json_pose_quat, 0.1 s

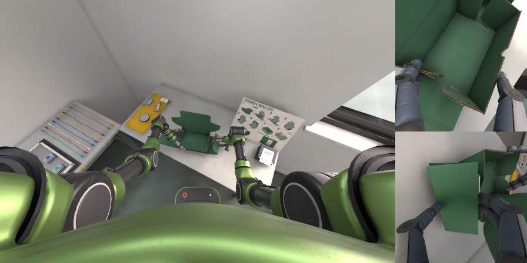R 483 -144 73, 15 65 -75, 17 73 67, 65, tips 0 -44 146, 12 38 147, -12 38 147. L 508 109 73, 8 -59 -81, -98 -18 4, 126, tips 0 75 146, 12 -78 144, -12 -78 145. Base. Head 0 62. Camera 96 -2 992, 47 0 -88, 0 -100 0
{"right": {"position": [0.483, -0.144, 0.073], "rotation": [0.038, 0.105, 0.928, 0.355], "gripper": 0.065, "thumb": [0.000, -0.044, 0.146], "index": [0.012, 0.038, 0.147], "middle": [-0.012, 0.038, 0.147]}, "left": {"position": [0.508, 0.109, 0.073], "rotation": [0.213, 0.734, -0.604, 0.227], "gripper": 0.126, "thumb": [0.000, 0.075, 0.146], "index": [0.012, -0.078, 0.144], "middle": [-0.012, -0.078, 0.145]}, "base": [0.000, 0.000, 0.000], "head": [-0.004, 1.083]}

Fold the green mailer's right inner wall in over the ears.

{"right": {"position": [0.487, -0.125, 0.087], "rotation": [0.032, 0.107, 0.950, 0.292], "gripper": 0.050, "thumb": [0.000, -0.032, 0.146], "middle": [-0.012, 0.037, 0.147]}, "left": {"position": [0.504, 0.107, 0.068], "rotation": [0.230, 0.733, -0.602, 0.219], "gripper": 0.121, "thumb": [0.000, 0.073, 0.146], "index": [0.012, -0.087, 0.140], "middle": [-0.012, -0.042, 0.154]}}
